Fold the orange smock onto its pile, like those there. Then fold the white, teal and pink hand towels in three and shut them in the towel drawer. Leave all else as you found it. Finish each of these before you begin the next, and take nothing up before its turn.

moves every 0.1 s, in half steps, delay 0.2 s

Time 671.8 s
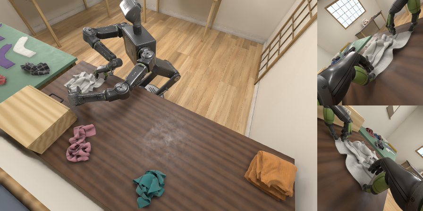C556 R393714461472596500404472503046t514516625i521577625m504577625r487578622l472580609e380650509 L365716417483594529547533418017t516469624i521437626m504437626r487441622l471439610e454674395

R502514504501494491500t498482499e487522511 L499498504507490505500t499516500r500487499l501490499
R500514503501494491500e486526512 L499500504507490505500t500515500l501493499
R500516503503496490500t499485499e491518509 L498498503507490505500t500514500i500499500
R500514503503496490500t499487499e494510508 L498500503507492505500t500512500
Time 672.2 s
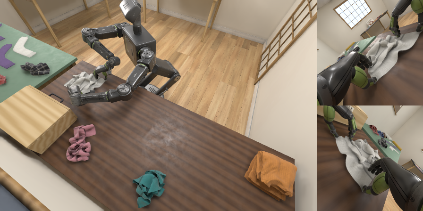C556 R393714461479598500402479500050t514512624i521577625m504577625r487578622l472580609e376654513 L364714418478592532551539424043t515481624i521423625m504423626r487422622l472423610e458675393

R502514501501496491500t500489499 L499500504507492505500t500511500
R500514503501496491500t500491500 L499500504507490505500
R500512503501496491500t501493500e494498508 L498500503507490505500
R500512503501496491500t502496500e498488506 L498500503508490506500t501506501
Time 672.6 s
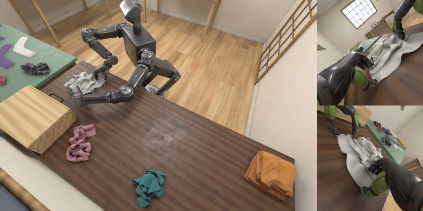C556 R392715460488599500401488498053t513510624i521577625m504577625r487578622l472580609e374655516 L363713418472590534555544429050t514487623i521422625m504422626r487421621l472420610e461677392

R500512503500496493500t502498500e498488506 L499500504508490506500t501504501
R500510503500496493500t502500500e498492506 L500500507507492505500e511518498
Rt502501501 L498502506t501501501
Rt503502501 Lt501500501
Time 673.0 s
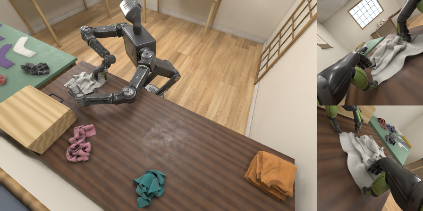C556 R392715460494600500400494496053t513509624i521577625m504577625r487578622l472580609e373653518 L363713418467587536558549434052t514489624i521422625m504422626r487421621l472420610e463678391

Rt503504501 Lt501499501
Rt503505501 Lt501499500
Rt503506501 Lt501499500
Lt501499500
Rt504507500
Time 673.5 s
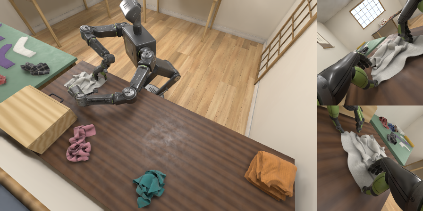C556 R393716460496600500400496495052t514511624i521577625m504577625r487578622l472580609e373652519 L363713419466587536558550435050t515487625i521422625m504422626r487421621l472420610e464679391

R499508502t504508500
Rt504509499 L500500503503500500500
L502502501t501500500
Rt504508499 L506502495t500500499
L513500489
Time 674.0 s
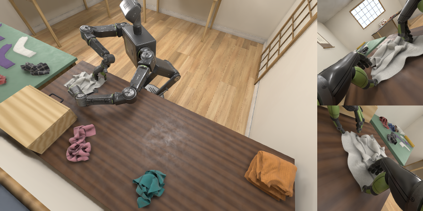C556 R393716460496600500400496495048t515515624i521577625m504577625r487578622l472580609e373652519 L363713419466586537558550436047t515485625i521422625m504422626r487421621l472420610e464680391

Rt502505500 L518500486t500502500
L519498487
L518498486
Rt501503501 L516498484t500503500
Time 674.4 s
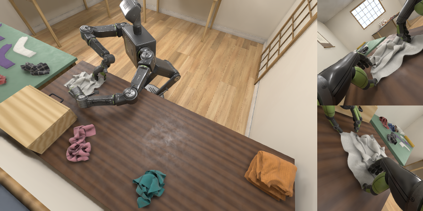C556 R393716460496600500400496495044t516518624i521577625m504577625r487578622l472580609e373652519 L365713416466586538558550436046t515483624i521422625m504422626r487421621l472420610e467680390

Rt501502501 L518498486
L518500486
Rt500502500 L518500486
Rt500501500 L515500486t499503501
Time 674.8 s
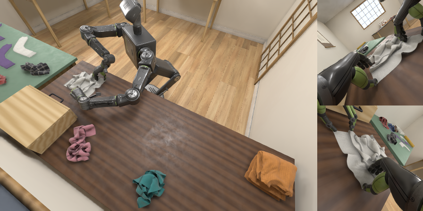C556 R393716460496600500400496495044t516518624i521577625m504577625r487578622l472580609e373652519 L369713413466586537558550436047t515484624i521422625m504422626r487421621l472420610e470680390

L510498493
Rt500501500
Rt499500500
hold
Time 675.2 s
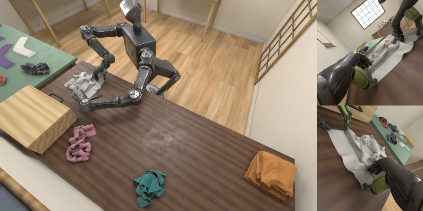C556 R393716460496600499400496495044t516518625i521577625m504577625r487578622l472580609e373652519 L372713410466586537558550436046t515483624i521422625m504422626r487421621l472420610e472680389

Rt500499500 L498500503498500499500t500504500
L498502506492502494500
Rt499499500 L497504508485506490500
L497504508484508488500
L497504508482508487500
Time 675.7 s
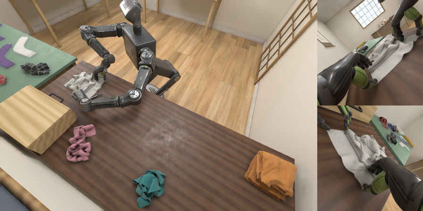C556 R393716460496600499400496495045t516518624i521577625m504577625r487578622l472580609e373652519 L372713410468588536559548435046t515484625i521422625m504422626r487421621l472420610e472679389

Rt499499500 L499504509482508487500t500504500
L497504508484506488500
L498506506484506488500
Rt499499501 L499506509482508487500e478476506
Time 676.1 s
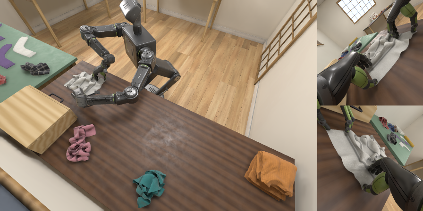C556 R392716460496600499400496496045t516517624i521577625m504577625r487578622l472580609e373652519 L372714411480595524558532425047t515484624i521422625m504422626r487421621l472420610e466674390

L499506509482508487500e473476507
L497506508482508487500t500505500e476478510
Rt498498501 L498506506482508487500t501504500
Rt498498500 L498504506484506488500
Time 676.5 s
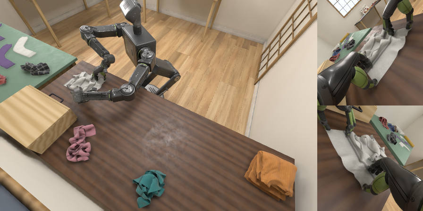C556 R392715460496600499400496496045t516517624i521577625m504577625r487578622l472580609e373652519 L371716412490599513556516419047t515484624i521422625m504422626r487421621l472420610e460669391

hold
L499500504498502499500
Rt498498500 Lt500501500
hold
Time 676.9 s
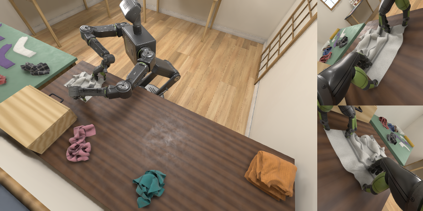C556 R392716460496600499400496496045t515517624i521577625m504577625r487578622l472580609e373652519 L371716413497600504554505416049t515487624i521422625m504422626r487421621l472420610e457667393

Rt498497500 Lt500500501
R501506506 L500502503t500499500
hold
R502504504 L502504501t500498500
L500504503
L500504503t500498500
Lt500497500
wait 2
Rt499503501i500495500m500495500r500495500l500494500 Lt500494500i500505500m500506500r500505500l500504500
Rt500504500
Ri500495500m500495500r500495500 Lr500505500
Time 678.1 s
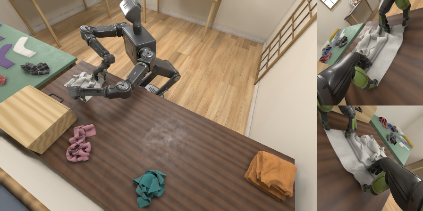C556 R392715460495600500400495496046t515517624i521577625m504577625r487578622l472580609e373652519 L371716412497600504554505416049t515486624i521423625m504422626r487421621l472420610e457667393

Rt500505500i500495500m500495500r500495500l500495500 Lt500495500i500505500m500506500r500505500l500504500
Ri500495500m500495500r500495500l500495500 L499506504m500506500r500505500l500504500
R499504504i500495500m500495500r500495500l500495500 Lt500495500i500505500m500506500r500505500
R499504504502500501500t500505500i500495500m500495500r500495500l500495500 Lt500495500i500505500m500506500r500505500l500504500
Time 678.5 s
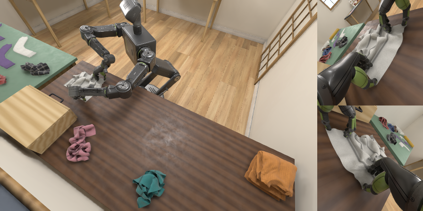C556 R393715460495600500400495495038t515519624i521572625m504571625r487572622l472574609e373652519 L371716412497600504554505416039t515482624i521428625m504429626r487427621l472424610e457667393

Rt500506500i500495500m500495500r500495500l500495500 L500504503t500495500m500506500r500505500l500504500
Ri500495500m500495500r500495500l500495500 Lt500495500i500505500m500506500r500505500l500505500
Rt500506500i500495500m500495500r500495500l500495500 Lt501494500i500505500m500506500r500505500l500505500
Rt500506500i500495500m500495500r500495500l500495500 Lt501494500i500505500m500506500r500505500l500506500
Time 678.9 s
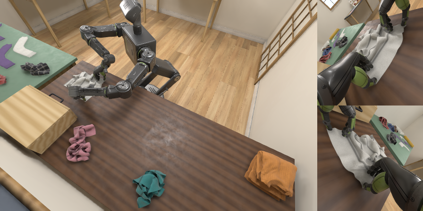C556 R393715460496600500400496495029t515522625i521565625m504565625r487566622l472567609e373652519 L371716413497600504554505416029t514479624i521434625m504437626r487433622l472429610e457667393

Rt500507500i500495500m500495500r500495500l501495500 Lt501494500i500505500m500506500r500505500l500506500
Rt500507500i500495500m500495500r500495500l501495500 Lt500494500i500505500m500506500r500505500l500506500
Rt500507500i500495500m500495500r500495500l500495500 Lt500494500i500505500m500506500r500505500l500506500
Rt500507500i500494500m500495500r500495500l500495500 Lt500494500i500505500m500506500r500505500l500506500
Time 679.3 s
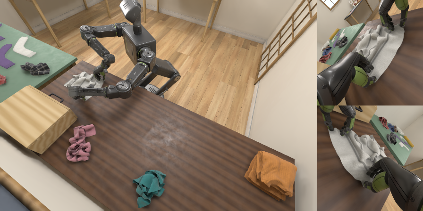C556 R393715460495600500400495495018t515527625i521559626m504559626r487560622l472561609e373652519 L371716413497600504554505416018t515474625i521440625m504444626r487439622l472436610e457667393

Rt500507500i500494500m500495500r500494500l500495500 L500506503t500494500i500505500m500506499r500505500l500506500
Rt500507499i500494499m500495499r500494500l500495500 Lt501493500i500506500r500505500l500506500
R500502503t500507500i500494499m500494500r500494500l500495500 Lt501493500i500506500r500505500l500506500
Rt500506499r500495500l500496500 L500504503t501492500i500506499r500505500l501506499
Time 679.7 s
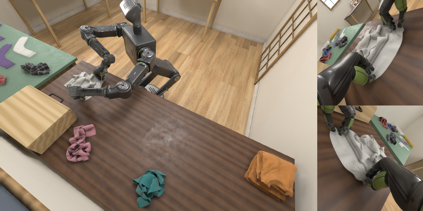C556 R393715460495600500400495496005t515534625i521553626m504553626r487554622l472555609e373652519 L371717413497600504554505416006t514469625i521445626m504451626r487445622l472443610e457667393

R500504503t500505498i500498499m500499499 Lt501488496i499507497m501504498r500505500
R500506503t502523491i499487495m500493496 Lt503472488i498514494m501508496
Rt504538482i498479491m501489494 Lt505459478i497522489m501511494l500501500
Rt506546474i497474487m501486493 L500504503t506456475i498525487m501512493
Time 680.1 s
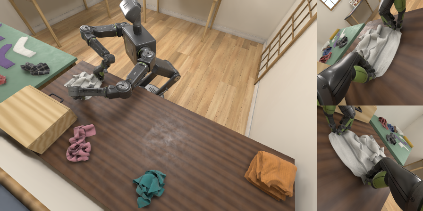C556 R392715460495600500400495496001t515535626i521551626m504550626r487547622l472550609e373652519 L371716413497600504554505416000t515464626i521450626m504453625r487451622l473450609e457667393

Lm501511494
R502504501
L500504503
hold
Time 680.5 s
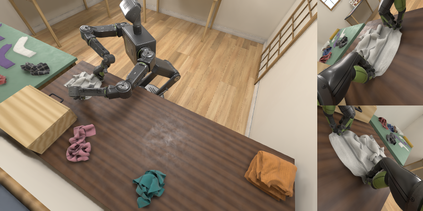C556 R392715460495600500400495496000t515536625i521550625m505551626r487547622l472549609e373652519 L371717413496600504554505416000t515462624i522449626m505454625r487453622l472451609e457667393

Rt507546474i497475487 Li496525487
L500506503
hold
Ri497474486m502485492
L500504503
Rm502485492
R502504504
hold
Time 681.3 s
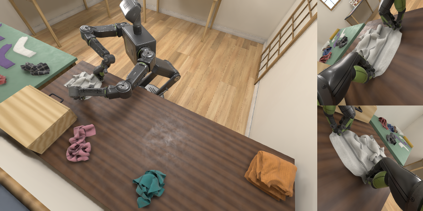C556 R392715460495600500400495496000t514537625i521551626m502551626r487547622l472549609e373652518 L371717413497600504554506416000t515461624i522449626m504454625r487453622l472451609e457668393

hold
hold
L500506503
hold
L500504503
hold
R500506503
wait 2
R500494503 L500494503
R500484503e503478502 L500484503
R502476501e506466502 L500474503500500500500
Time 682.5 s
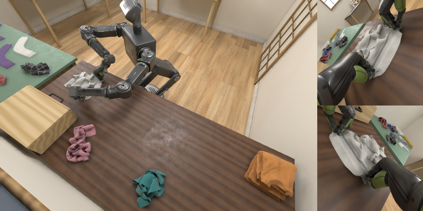C556 R392715460495600500400495496000t515537625i521551626m504551626r487547622l472549609e373652519 L371717413496600504554506416000t515461624i522449626m504454625r487453622l472451609e457668393

R503474502e510462500 L502470504
R502482504e503480502
R502492504e502494501 L500492503
hold
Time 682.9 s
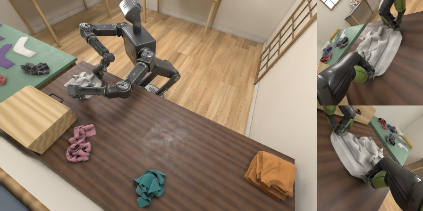C556 R392711460495600500400495495000t515537625i521551626m504552627r487547622l472549609e374645519 L371712413497600504554505416000t515459624i522451625m504454625r487453622l472451609e457666393

hold
hold
hold
hold
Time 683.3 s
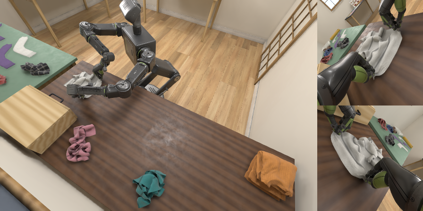C556 R392711460495600500400495495000t515537625i521551626m504552627r487547622l472549609e374645519 L371712413497600505554506416000t515459624i522451625m504454625r487453622l472451609e457666393

L502498501
R499486504500498500500 L503486502500496500500
R497464508499496502500e501472513 L505464503502490501500
R497448510498494503500e506448519 L506446502502484501500
R499444512499492504500e508444523 L508442503502484501500
R496444512500492503500e504456525 L508444503502484501500
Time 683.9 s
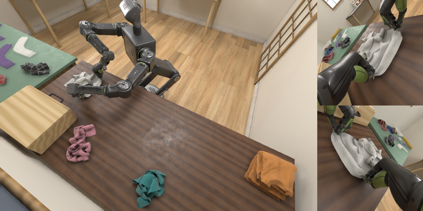C556 R392706461494600500400494493000t515537625i521551626m504552627r487547622l472549609e375639522 L372707413496600505558506419000t515459624i522451625m504454625r487453622l472451609e460663391

R492446514499494502500 L508446506503484502500
R489448519498490503500 L511446508502482504500
R487450525499482504500 L518448513502478504500
R483450527498476506500 L523448516504474505500
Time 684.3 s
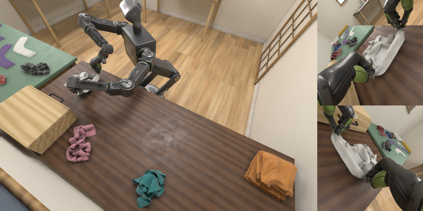C556 R391695463492600499401492488000t515537625i521551626m504552627r487547622l472549609e375631528 L373696413494600506567509427000t515459624i522451625m504454625r487453622l472451609e465658390

R481452530498474506500 L525452520504474505500
R478452531498474506500 L525454520504474505500e542472493
R478454531498474506500 L525454520504476505500e541472495
R478454531498474506500 L526454521504476505500
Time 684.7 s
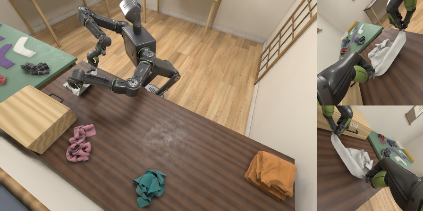C556 R387685468488599496405488473000t515537625i521551626m504552627r487547622l472549609e372628538 L377686416490599507578512439000t515459624i522451625m504454625r487453622l472451609e472655388

R478454531498474506500 L525454523502474504500
R478460531498476503500 L523460526502474504500
R478468531498476503500 L524466532502476504500
R478472531498476503500 L524472535502476504500
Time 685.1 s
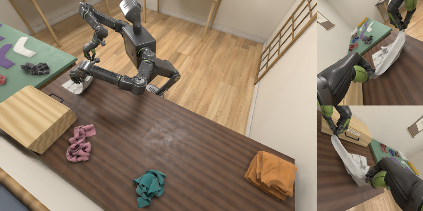C556 R382675475485598492413483453000t516537625i521551626m504552627r487547622l472549609e369627558 L383676421484599507589517457000t515458623i522451625m504454625r487453622l472451609e482648387

R479474529496476502500 L525474537502474504500
R479476529496476502500 L524474539500474503500
R479476529497476505500 L524476542500476503500
R477476528497476505500 L523476541501476506500
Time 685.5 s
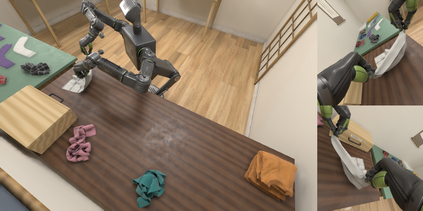C556 R377669481485598487424480438000t516537625i521552626m504551626r487547622l472549609e368631574 L388670428480598505594521475000t515458623i522451625m504454625r487453622l472451609e487644387

R477476528496476502500 L524476539501476506500
R477474528496476502500 L525476540500474503500e499464512
R479476529498476503500 L525476540500474503500
R483480524498480503500 L521480530500480503500i496524487
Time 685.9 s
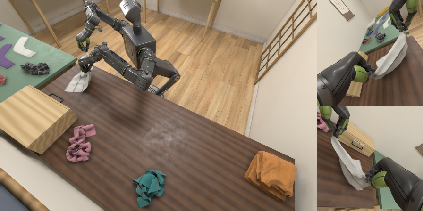C556 R372664487485597482437476426000t516538625i521552626m504551626r487547622l472549609e370637587 L392665436476597501597524492000t515458623i522451625m504454625r487453622l472451609e487639389

L510490514
Lt506463477
R501500498500500500500
hold
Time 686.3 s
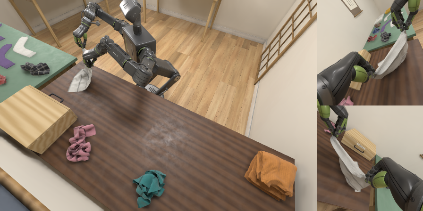C556 R369661490486597478446474420000t516538625i521552626m504551626r487547622l472549609e371640592 L395662442474597499597526503000t515457623i522451625m504454625r487453622l472451609e487635390

L501498498500500500500
hold
hold
hold
B499501501
